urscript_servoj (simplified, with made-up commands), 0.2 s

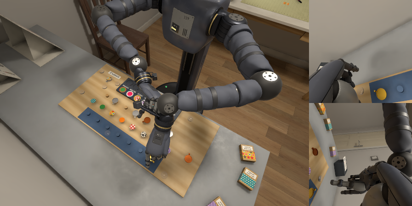R joints 92 7 -101 88 23 -19 26, 578 221 1023, 71 37 -60, -18 92 34, 72, tips 15 -12 123, 16 106 124, 6 44 74, -10 40 66, -21 39 59. L joints 95 48 -100 91 58 -70 74, 646 293 946, 0 0 -100, -92 -40 0, 72, tips 15 12 123, 16 -106 124, 6 -44 74, -10 -40 66, -21 -39 59. Torso joints 659. Base. Camera 785 421 1582, -41 -36 -84, -67 74 1
right: servoj([1.6137, 0.1261, -1.7550, 1.5400, 0.3944, -0.3337, 0.4546])
right: rq_move(64)
right: set_thumb([0.015, -0.012, 0.123])
right: set_index([0.016, 0.106, 0.124])
right: set_middle([0.006, 0.044, 0.074])
right: set_ring([-0.010, 0.040, 0.066])
right: set_little([-0.021, 0.039, 0.059])
left: servoj([1.6561, 0.8427, -1.7483, 1.5901, 1.0073, -1.2283, 1.2981])
left: rq_move(64)
left: set_thumb([0.015, 0.012, 0.123])
left: set_index([0.016, -0.106, 0.124])
left: set_middle([0.006, -0.044, 0.074])
left: set_ring([-0.010, -0.040, 0.066])
left: set_little([-0.021, -0.039, 0.059])
set_torso([0.659])
set_base([0.000, 0.000, 0.0000])

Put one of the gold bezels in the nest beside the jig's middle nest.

right: servoj([1.6212, 0.0623, -1.7326, 1.5059, 0.6314, -0.5092, 0.5244])
right: rq_move(65)
right: set_index([0.015, 0.106, 0.124])
right: set_middle([0.006, 0.044, 0.075])
right: set_ring([-0.010, 0.040, 0.067])
left: servoj([1.6571, 0.8428, -1.7478, 1.5903, 1.0086, -1.2293, 1.2972])
left: rq_move(65)
left: set_middle([0.006, -0.044, 0.075])
left: set_ring([-0.011, -0.040, 0.067])
set_base([0.000, 0.000, -0.0001])
